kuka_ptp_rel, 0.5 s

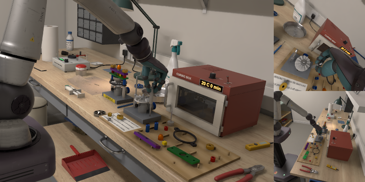R joints -15 18 -7 105 -17 22 28, 571 70 137, 0 1 -100, 100 -9 0, 4, tips 15 36 124, 24 55 125, 6 55 125, -10 42 56, -22 41 51. Torso joints 666. Base. Camera -97 -702 456, 58 75 -31, 80 -59 7

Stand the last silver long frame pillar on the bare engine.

PTP_REL {A1 -1.98, A2 3.66, A3 -2.44, A4 1.98, A5 -1.67, A6 -5.51, A7 2.84}
GRIP(0.0)
SET_thumb({thumb_x -0.2, thumb_y -5.9, thumb_z 2.9})
SET_index({index_x 1.2, index_y 3.3, index_z 0.8})
SET_middle({middle_x 0.2, middle_y 4.0, middle_z 2.3})
